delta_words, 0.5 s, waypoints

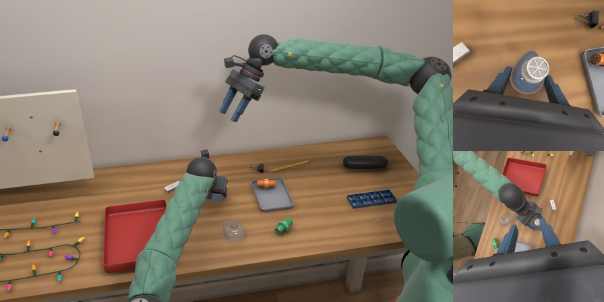R -1 719 1256, -48 82 -31, -60 -5 80, 46. L -57 1012 1254, 13 81 57, 98 0 -22, 68. Camera 1029, -1 56 83, 100 1 0

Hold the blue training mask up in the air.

R left 16 down 15 near 3 tipnear 1 ccw 3 tipright 3 L right 0 close 16
